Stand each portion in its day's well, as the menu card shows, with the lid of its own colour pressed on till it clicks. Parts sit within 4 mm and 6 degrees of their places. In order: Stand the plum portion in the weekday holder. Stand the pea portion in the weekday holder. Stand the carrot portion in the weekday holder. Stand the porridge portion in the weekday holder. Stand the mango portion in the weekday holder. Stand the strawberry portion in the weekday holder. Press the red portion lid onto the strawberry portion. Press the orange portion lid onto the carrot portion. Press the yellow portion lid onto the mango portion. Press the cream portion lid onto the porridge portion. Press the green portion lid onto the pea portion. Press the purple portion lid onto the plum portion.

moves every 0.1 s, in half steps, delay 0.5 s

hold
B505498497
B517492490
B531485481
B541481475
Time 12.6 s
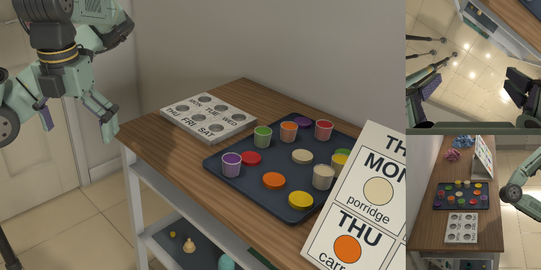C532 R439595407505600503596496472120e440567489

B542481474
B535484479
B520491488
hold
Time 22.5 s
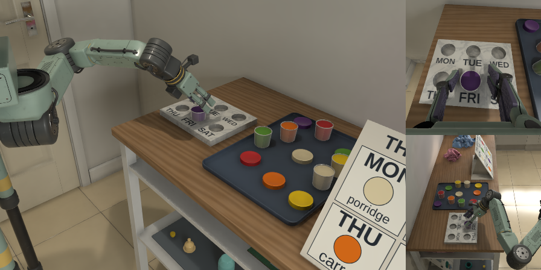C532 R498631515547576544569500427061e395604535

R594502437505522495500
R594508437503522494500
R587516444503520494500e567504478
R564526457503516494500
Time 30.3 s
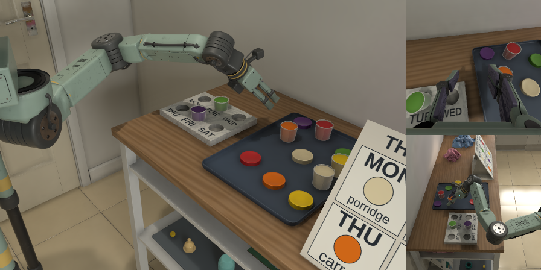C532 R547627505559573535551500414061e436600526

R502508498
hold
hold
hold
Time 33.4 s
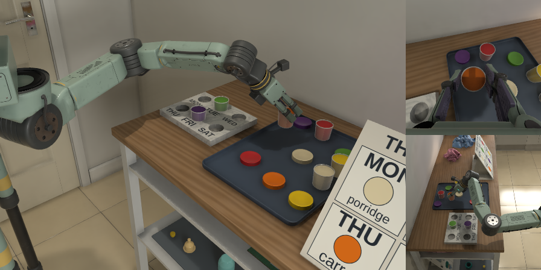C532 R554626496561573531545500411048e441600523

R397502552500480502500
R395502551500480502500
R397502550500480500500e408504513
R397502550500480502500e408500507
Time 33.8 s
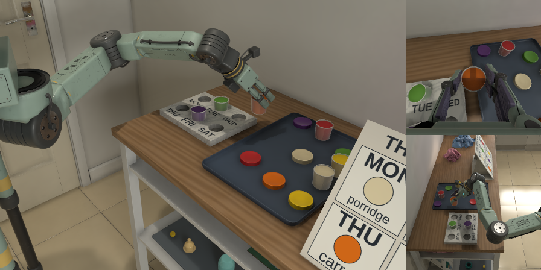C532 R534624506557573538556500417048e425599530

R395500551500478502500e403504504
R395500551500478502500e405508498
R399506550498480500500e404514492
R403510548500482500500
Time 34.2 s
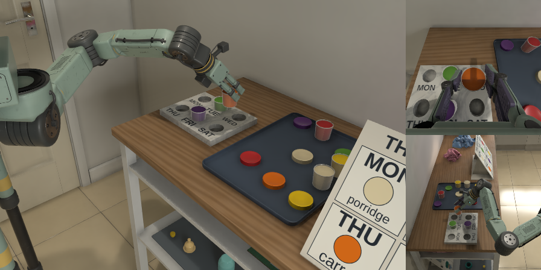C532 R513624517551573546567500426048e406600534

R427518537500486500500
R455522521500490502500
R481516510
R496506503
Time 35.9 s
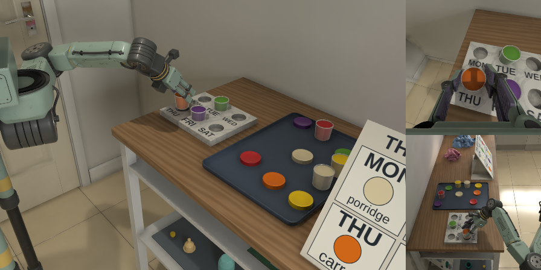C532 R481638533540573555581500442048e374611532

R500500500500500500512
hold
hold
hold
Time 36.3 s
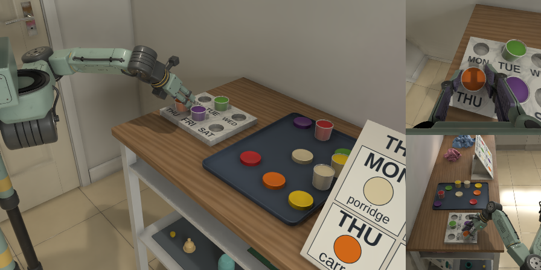C532 R481641533540573555581500442048e374612532

hold
hold
R502482500
R504462497
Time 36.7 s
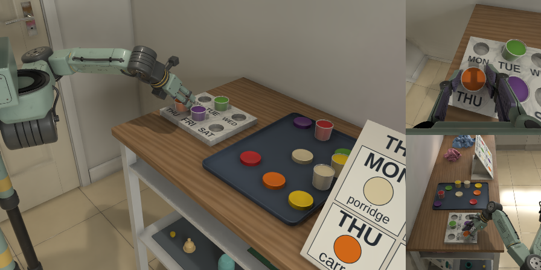C532 R481641533540573556581500442059e374612532

R519438480500506500500
R539430462500510500500
R559448443500514498500
R576474427500520498500e586468509
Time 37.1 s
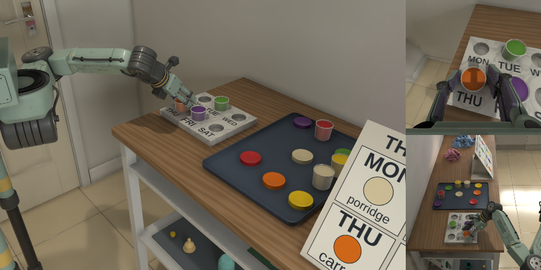C532 R481640533540573556581500442060e374612532

R583494418500522498500
R583498418502522498500
R583500418502522498500
R583500416500522498500
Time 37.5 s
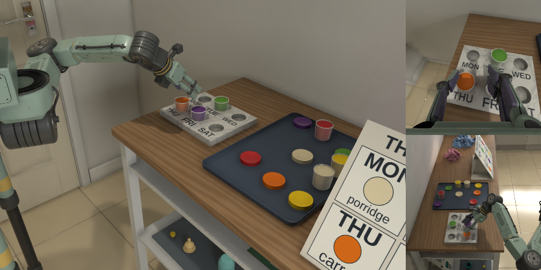C532 R488628526543573553577500437060e384605534

R582500420500522498500
R583500418500522498500e589492485
R583500416500522498500e587486479
R581500417500522496500
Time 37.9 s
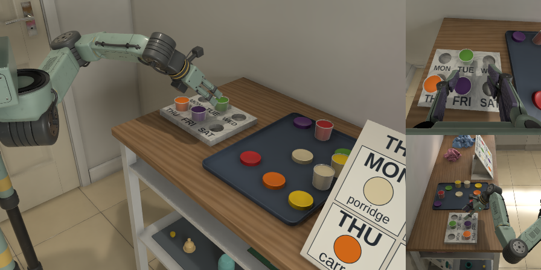C532 R505627508552572546567500425060e403600534

R581500419500524496500
R583500418500524498500
R583500418500522498500
R583500418500522498500
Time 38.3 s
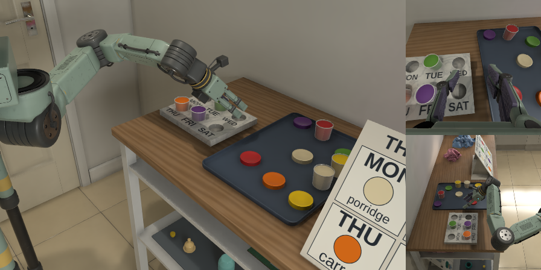C532 R522627491559572538555500416060e423598530

R581500419500522498500
R581500419500522496500e566496454
R583500418500522496500e564500452
R581500419500522496500e563504447
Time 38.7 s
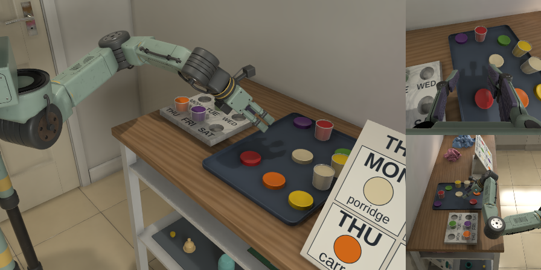C532 R539627474565571528541500409060e440598523

R578506421500522498500
R576514427500522498503
R553524448500516498500
R532530470
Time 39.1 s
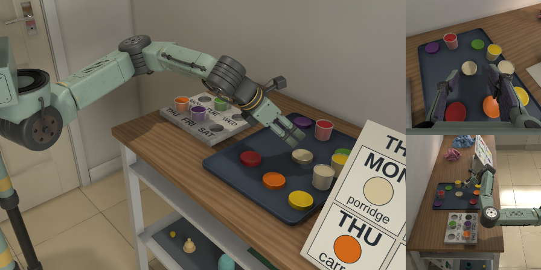C532 R556627456569570519526500404060e455597513

R513522490500504498500
hold
hold
hold
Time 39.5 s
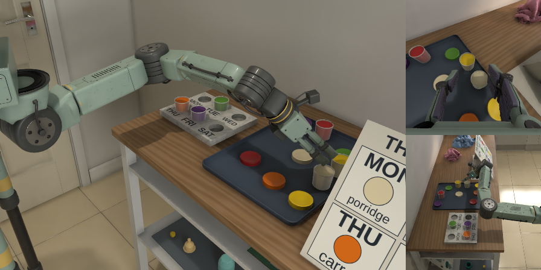C532 R570629441571570509513500401063e466600502

hold
R500510502
R498520502
R498534502
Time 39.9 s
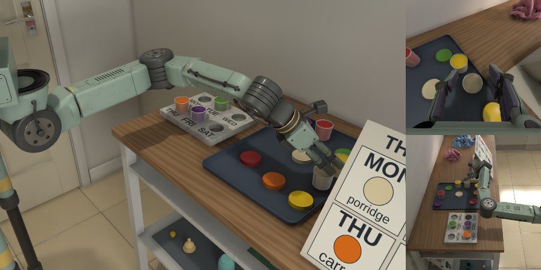C532 R572632440572569508511500401063e467602501

R498542502
R500538502
R500526500500500500481
R500512500
R500506500
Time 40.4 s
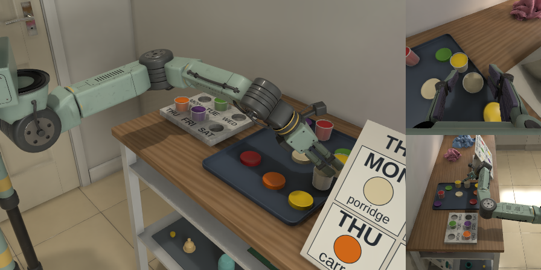C532 R571635440572569508511500401063e467604502

hold
hold
hold
R500502500500500500495
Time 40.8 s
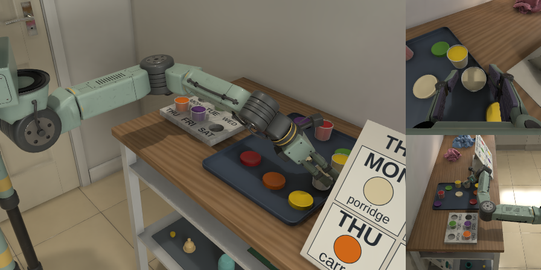C532 R571642440572569508511500401059e467607502

hold
hold
hold
hold
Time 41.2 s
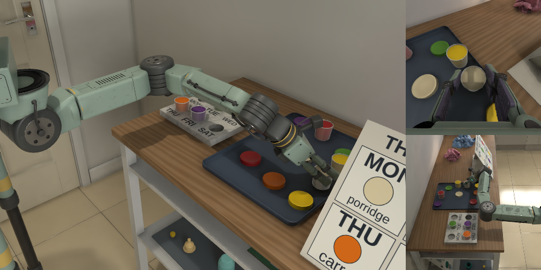C532 R571642440572569508511500401048e467607502

R500482500
R498460502e498472500
R492428513500496500500e489456507
R480410530500492500500
R461428556500488500500
R446458582500482500500
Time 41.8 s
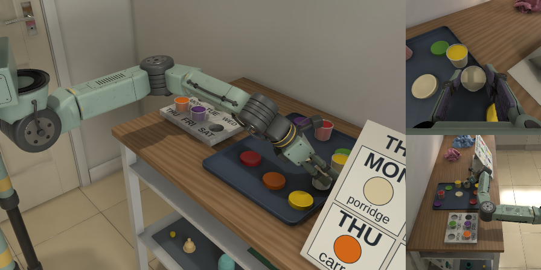C532 R571642440572569508511500401048e467607502

R436486597500480500500
R433496601500478500500e430492558
R433502599500478500500
R433502599500478502500
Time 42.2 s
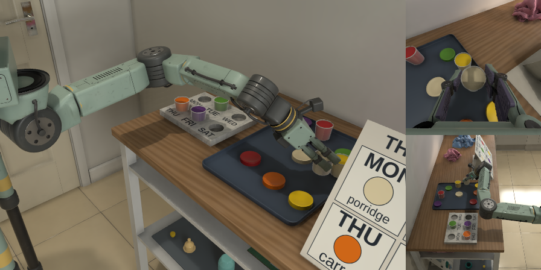C532 R569627444572569510514500401048e463598505

R433502599500478502500
R433500601500476502500
R433500599500476500500e423498537
R431502602500476500500
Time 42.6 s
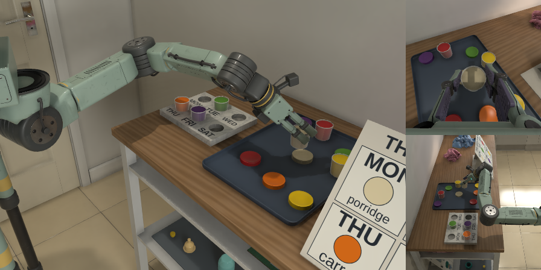C532 R556624464570568520528500404048e449597517

R431502600502478502500
R436500597500478502500
R436500597500478500500
R431500600500478500500
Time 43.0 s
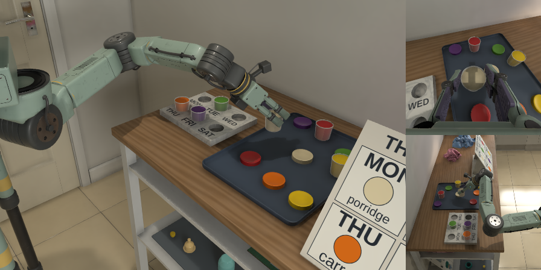C532 R542624484566569531543499410048e434598526

R431500600500478500500e420502512
R434500597500478502500
R433500599502478502500
R433500599500478500500
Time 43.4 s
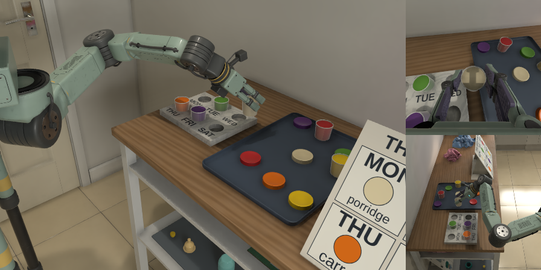C532 R529624505560569541557500418048e417600532

R433504599500478500500
R436510591500478500500
R453518567502484500500e456506497
R473524541502490500500
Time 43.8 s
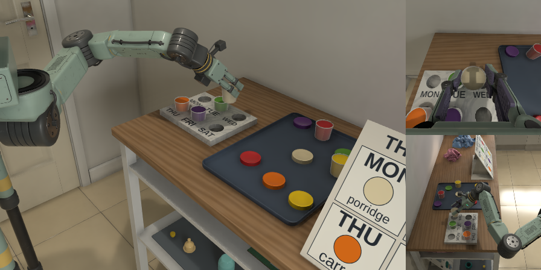C532 R515624526553569549568500427048e401601534

R488518517
hold
hold
hold
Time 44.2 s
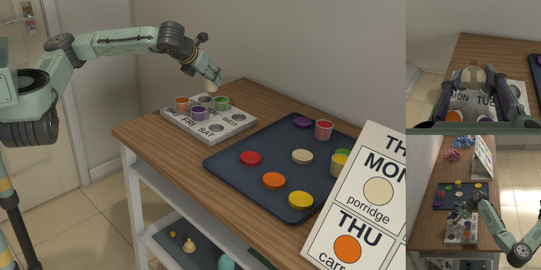C532 R502626545545569557579500438048e388604534

hold
R500518500
R500538500
R498550500
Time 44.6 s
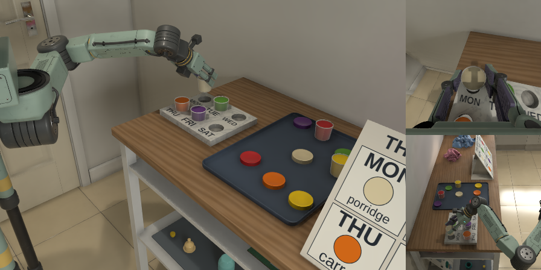C532 R499628549543569559580500440048e387604534

R498548500
R498542500
R500532500
hold
R500504498
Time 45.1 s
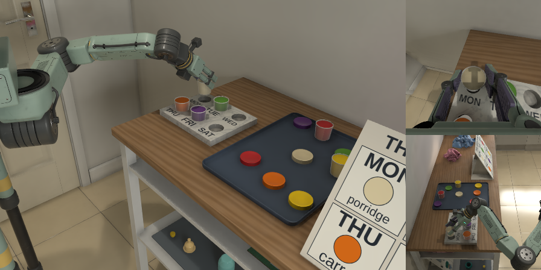C532 R499633549543569559580500440048e386608535

hold
hold
R500502500498500500512
hold
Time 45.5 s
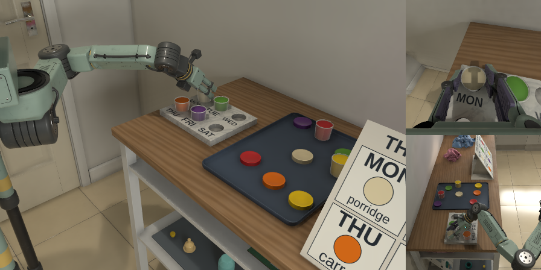C532 R499641549543568559580500441048e386612535

R500502500500500500500
hold
hold
hold
hold
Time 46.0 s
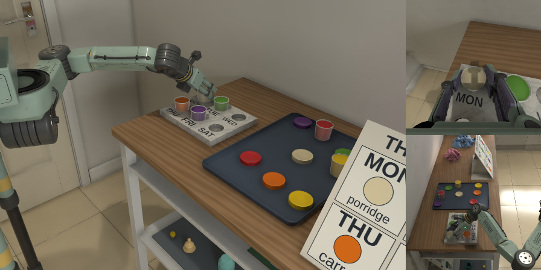C532 R499642549543569558580500441050e386612535

hold
R502480500
R504460497
R516436482500504500500
R535428464500508500500
R555446442500514502500
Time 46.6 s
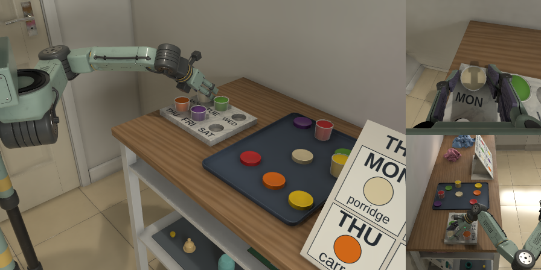C532 R499642549543569558580500441060e386612535

R572474424500518502500e572474501
R579492415500520502500e581482498
R581498411498520500500e583486494
R579500413498520500500
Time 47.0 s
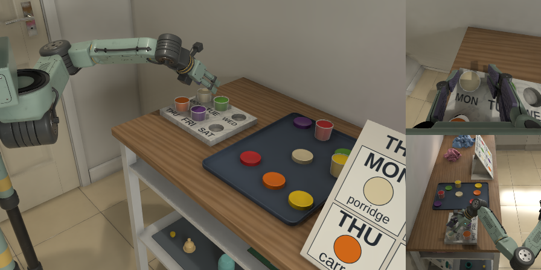C532 R503630545545569557579500438060e390606535

R579500413500520500500
R579500415500520500500
R579500415500520500500
R579500415498520500500
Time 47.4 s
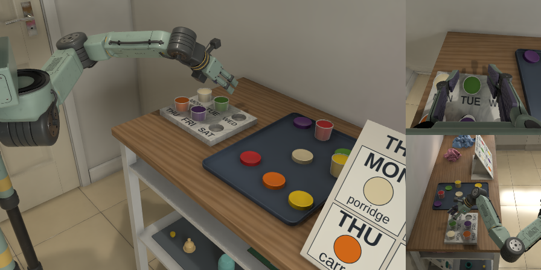C532 R518627528551570550570501428060e406601534

R579500413498520500500e580492470
R577500413500520500500
R580498411500520500500
R577500415498520500500
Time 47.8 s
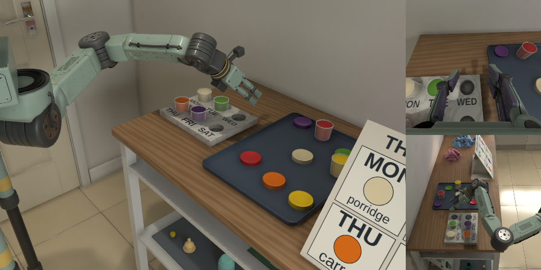C532 R534627510557570542559501419060e424600531

R579500413498522500500
R579502415500520500500
R579500413500520500503e569494446
R577500415500520500500
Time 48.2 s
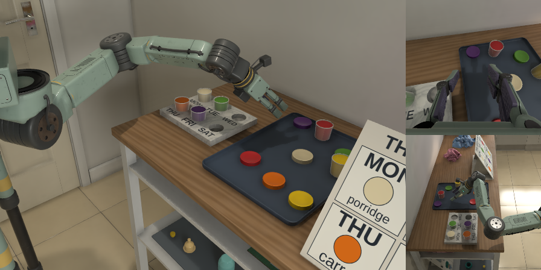C532 R550627492562571534548501412060e440599523

R579500413498520500500
R579508415498520500500
R572516422500518500500
R551524444500514500500
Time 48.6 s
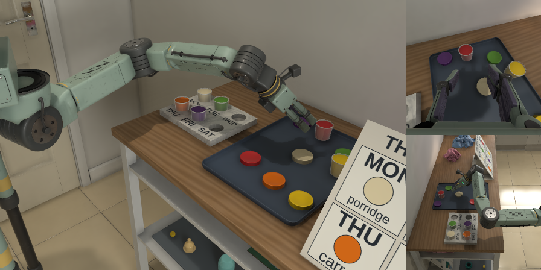C532 R567627474565572525535501406060e456599513

R528528469500508498500
R511520491498504498500
hold
R500500500
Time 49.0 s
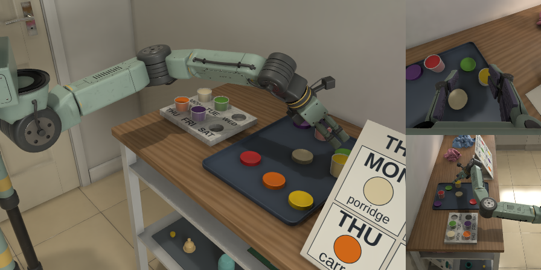C532 R582628456567573515522500402063e469600499

hold
hold
hold
R500510500
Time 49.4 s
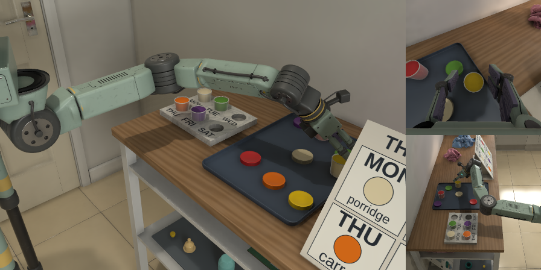C532 R586632452568572512518500402063e471603496

R500520500e500504502
R500536498e500508502
R498542498
R498538498
R500524500500500500481
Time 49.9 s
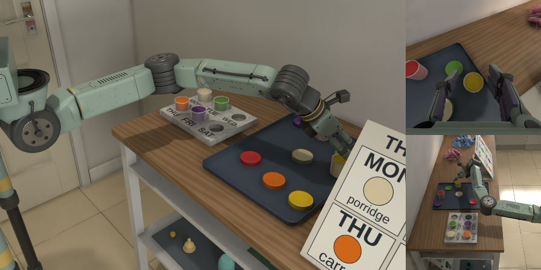C532 R586633452568572512518499402063e471603496

R500512500
R500506500
hold
hold
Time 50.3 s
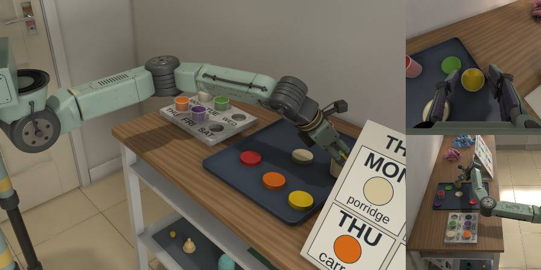C532 R586640451568572512518500402063e471606496

hold
hold
R500500500500500500495
hold
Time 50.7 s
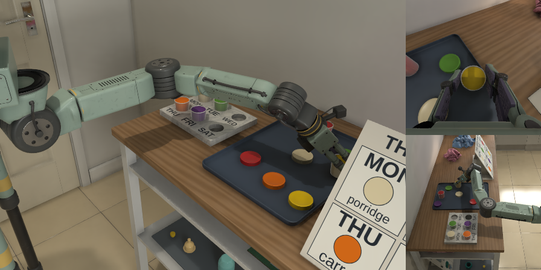C532 R586642451568572512518500402048e471607497

hold
hold
hold
R500482500
R498458502
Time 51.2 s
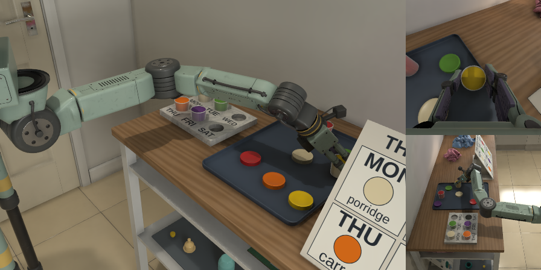C532 R586642451568572512518500402048e471607497

R485426508500498500500
R467414520502494500500
R441430537500490500500
R417462552500486500500e446472558
R404486563500484500500
R402496562500484502500
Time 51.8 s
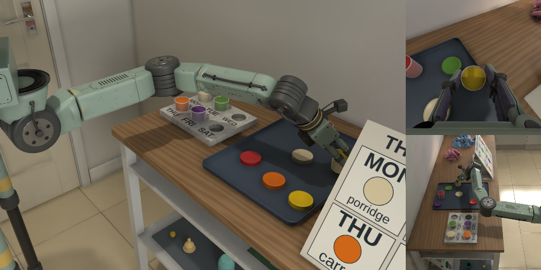C532 R585634452568572512518500402048e471604497

R402502562500484502500
R397502564500484502500
R399502564500484502500e421496553
R400502562500482502500e420494547
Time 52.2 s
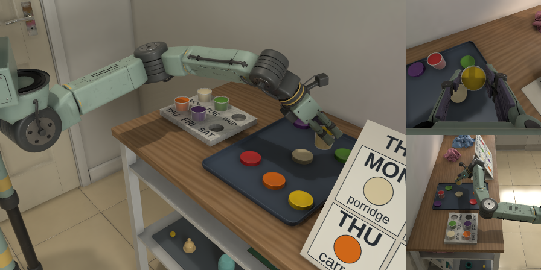C532 R569624462568571518527500404048e460598508

R399502564500482502500e416494542
R397502564500482502500
R397500566500484502500
R400504562500484502500
